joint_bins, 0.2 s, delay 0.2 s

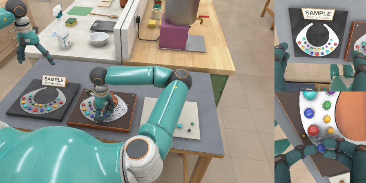R joints 117 49 -71 122 98 -91 118, 374 -33 48, 0 0 -100, 95 -31 0, 9, tips 0 -14 129, 12 12 130, -12 12 130. L joints 142 84 -88 92 -65 105 -50, 500 304 231, 0 0 -100, 0 -100 0, 126, tips 0 75 145, 12 -74 147, -12 -74 147. Torso joints 372. Base. Camera -206 -265 757, 73 11 -67, 15 -99 0

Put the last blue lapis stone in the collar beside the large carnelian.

125 127 126 128 124 130 128 16 128 128 128 128 128 128 128 128 128 128 128 128 128 128 128 128 255 128 128 128 128 128 128 128 128 128 128 128 128 128
